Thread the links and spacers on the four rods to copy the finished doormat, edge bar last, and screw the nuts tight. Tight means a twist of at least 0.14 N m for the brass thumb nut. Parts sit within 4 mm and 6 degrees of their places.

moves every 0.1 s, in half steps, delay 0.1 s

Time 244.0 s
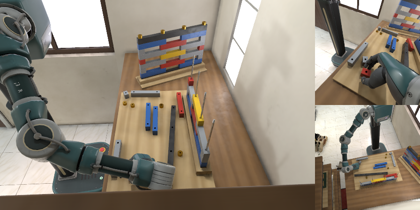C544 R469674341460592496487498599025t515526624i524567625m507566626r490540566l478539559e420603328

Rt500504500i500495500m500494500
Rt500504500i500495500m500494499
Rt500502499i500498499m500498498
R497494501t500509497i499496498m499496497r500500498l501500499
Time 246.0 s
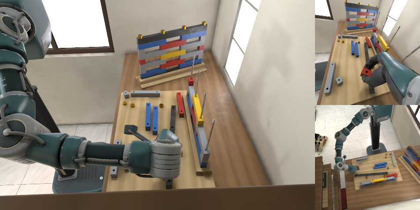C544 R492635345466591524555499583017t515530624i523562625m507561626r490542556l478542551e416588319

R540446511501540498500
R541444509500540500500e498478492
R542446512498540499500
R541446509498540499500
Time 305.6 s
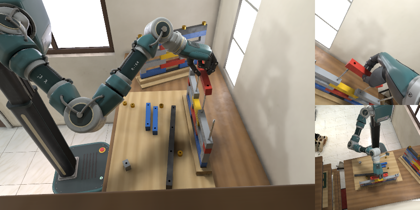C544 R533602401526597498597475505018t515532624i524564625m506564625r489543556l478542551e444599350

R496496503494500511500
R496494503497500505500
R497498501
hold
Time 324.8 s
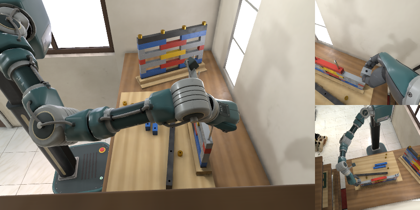C544 R535608352499590544600498505017t515529624i523562625m506561625r490543556l478542551e432591331

R496498503t500515495
R496502503
R496508503
R496508503
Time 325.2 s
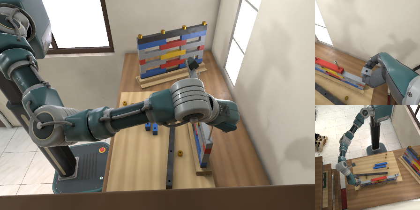C544 R535609352499590544600498505017t514530624i523562625m506562625r490543556l478542551e432591331

R496506503
hold
hold
R496498503499504502500
R496490503497506501500
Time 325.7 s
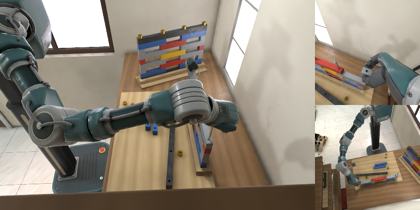C544 R535609352500590544600498505017t514530624i523562625m506562625r490543556l478542551e432591331

R496490503
hold
R496500503
R496504503
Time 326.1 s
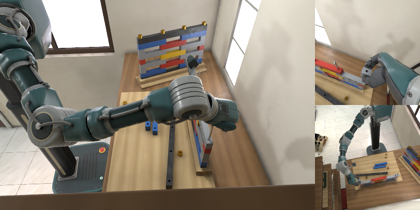C544 R535608352500590543600498503017t514530623i523562625m506562625r490543556l478542551e431591330

R496508503
R498508504
hold
hold
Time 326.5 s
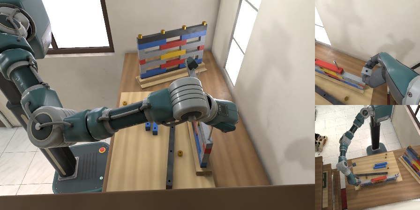C544 R535609352501590543600498502017t514530623i523562625m506562625r490543556l478542551e431591330

R496498503
R496490503500502500500t502515496
hold
hold
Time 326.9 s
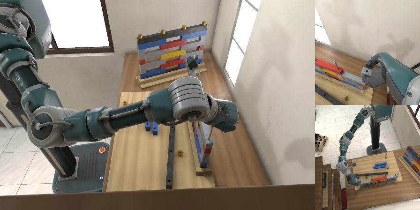C544 R535608352501590543600498502017t514529624i523562625m506562625r490543556l478542551e431591330

R496500503
R496504503
R497506501
R497506501
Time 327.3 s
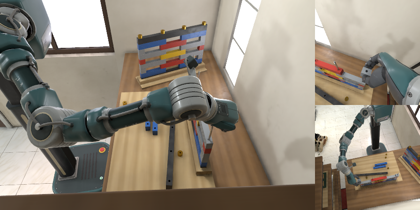C544 R535609352501590543600498502017t514529624i523562625m506562625r490543556l478542551e431591330

R496506503
hold
hold
R497498501501498503500
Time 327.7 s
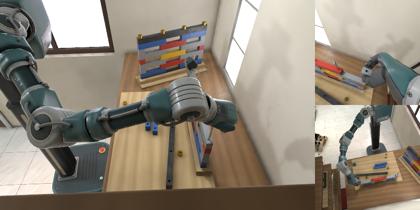C544 R535609352502590544600497502017t515529624i523562625m506561625r490543556l478541551e431592330

R497490501501496503500
hold
hold
R495498502
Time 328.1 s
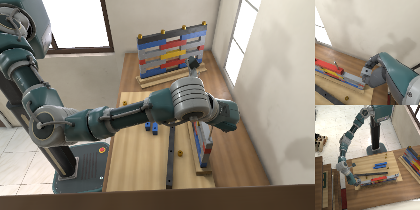C544 R535608352500590544600499503017t515529624i523562625m506561625r490543556l478542551e432591331

R496502503
R496508503
R496510503
hold
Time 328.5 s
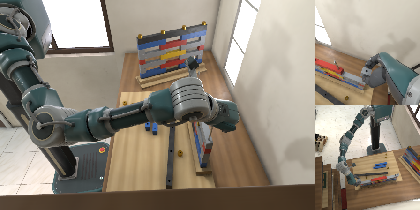C544 R535609352500590544600498503017t515529624i523562625m506561625r490543556l478542551e431591331

hold
hold
R499502502
R499500502
